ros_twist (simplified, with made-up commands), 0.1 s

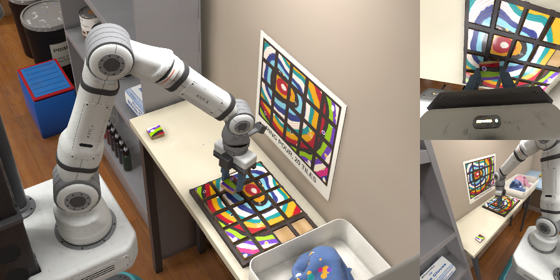R 444 -129 866, -5 0 -100, 28 -96 -1, 43. Camera -172 -1079 2057, 37 64 -68, 87 -50 0

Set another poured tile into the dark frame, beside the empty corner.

twist: {linear: {x: 0.052, y: -0.209, z: 0.002}, angular: {x: -0.03, y: 0.00, z: 1.49}}
gripper: {position: 0.035}
